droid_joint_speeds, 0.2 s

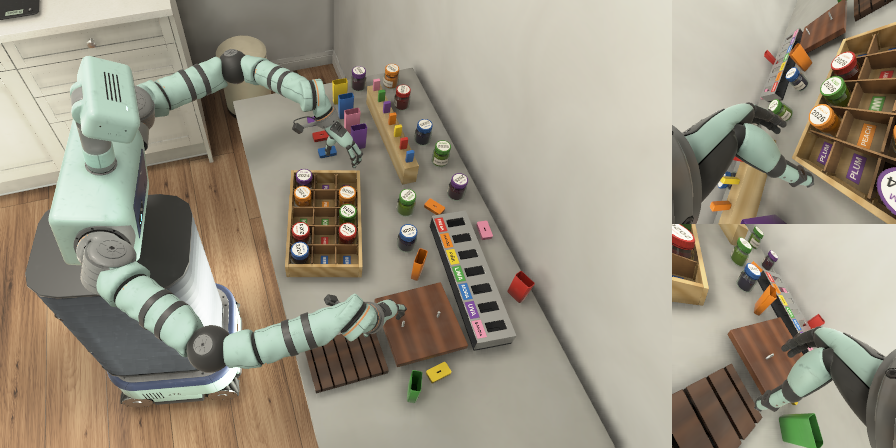R joints 78 64 -48 59 116 -78 0, 674 -358 983, 0 0 -100, 87 50 0, 72, tips 12 -3 105, 18 81 105, 3 82 105. L joints 84 54 -55 86 99 -77 38, 629 137 992, -1 0 -100, -83 55 0, 72, tips 13 3 105, 18 -81 106, 3 -81 106. Torso joints 199. Base. Camera 520 -878 2158, 5 56 -82, 100 -9 0

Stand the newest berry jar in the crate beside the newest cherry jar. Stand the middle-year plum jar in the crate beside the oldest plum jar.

[0.00, 0.00, 0.00, 0.00, 0.00, 0.00, 0.00, 0.11, 0.000, 0.000, 0.000, 0.000, 0.000, 0.000, 0.000, 0.000, 0.000, -0.04, 0.07, 0.11, -0.58, 0.09, 0.05, -0.41, 0.10, 0.000, 0.000, 0.000, 0.000, 0.000, 0.000, 0.000, 0.000, 0.000, 0.000, 0.000, 0.000, 0.00]
